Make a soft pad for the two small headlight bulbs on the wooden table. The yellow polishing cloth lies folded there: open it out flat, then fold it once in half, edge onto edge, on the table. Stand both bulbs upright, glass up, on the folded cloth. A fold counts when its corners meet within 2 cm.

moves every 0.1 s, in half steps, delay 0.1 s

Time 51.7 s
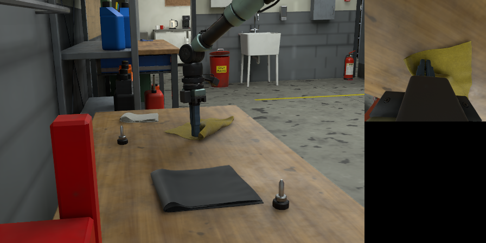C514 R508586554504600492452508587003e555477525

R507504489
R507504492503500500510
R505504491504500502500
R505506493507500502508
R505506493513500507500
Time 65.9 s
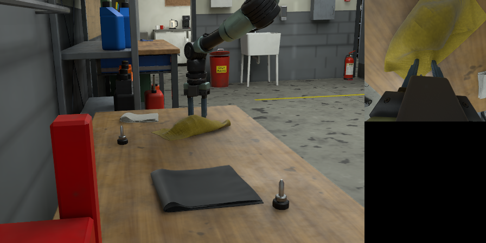C514 R511586586501600499408501538033e552492531

hold
hold
R504506499
R506506498499500498490
R508506497499500498490
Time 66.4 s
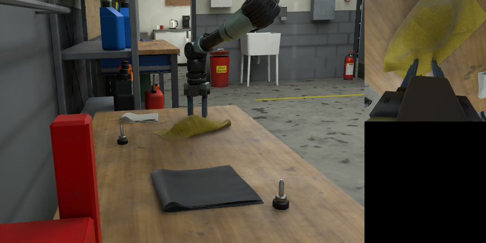C514 R511586586501600499408501539036e552492531

R508506497499498498490
R508506497
R506506498501500502496
R505504496505500509500
R505504496508500519497
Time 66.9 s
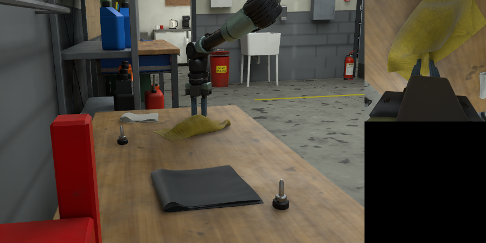C514 R512586585500600500408500538021e553492531

R505502496510500525500
R503502498511500527500
R503502498511500524500e566496487
R506502498511500524497
R506504498510500525500
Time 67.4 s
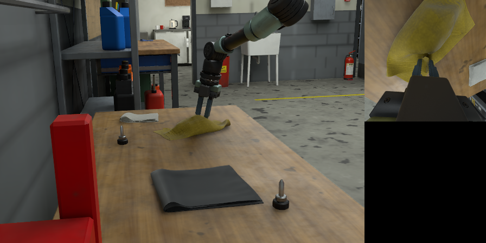C514 R513585585477597510410476537014e569491527

R503504498510500525497
R506506498507500515500
R508508497502500506495
R508510497500500500495
R506508495
